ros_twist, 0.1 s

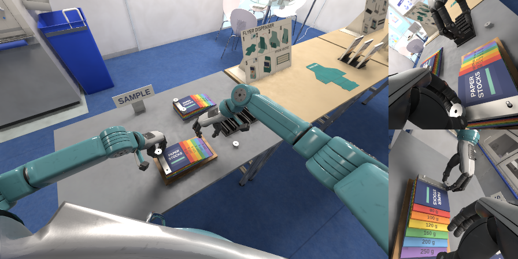R 479 46 118, 0 0 -100, -13 99 0, 39, tips 15 20 124, 21 74 126, 4 74 125. L 382 221 82, 0 1 -100, -94 34 0, 19, tips 15 -30 124, 21 -64 126, 4 -63 125. Base. Camera 104 16 636, 60 13 -79, 21 -98 0

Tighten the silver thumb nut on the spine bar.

right_twist: {linear: {x: 0.000, y: 0.000, z: 0.000}, angular: {x: 0.00, y: 0.00, z: 0.00}}
right_gripper: {position: 0.040}
right_thumb: {thumb_x: 0.000, thumb_y: 0.000, thumb_z: 0.000}
right_index: {index_x: 0.000, index_y: 0.000, index_z: 0.000}
right_middle: {middle_x: 0.000, middle_y: 0.000, middle_z: 0.000}
left_twist: {linear: {x: 0.000, y: 0.000, z: 0.000}, angular: {x: -0.03, y: 0.00, z: -1.79}}
left_gripper: {position: 0.003}
left_thumb: {thumb_x: 0.004, thumb_y: -0.012, thumb_z: -0.006}
left_index: {index_x: 0.000, index_y: 0.000, index_z: 0.000}
left_middle: {middle_x: 0.000, middle_y: 0.000, middle_z: 0.000}
cmd_vel: {linear: {x: 0.000, y: 0.000}, angular: {z: 0.00}}
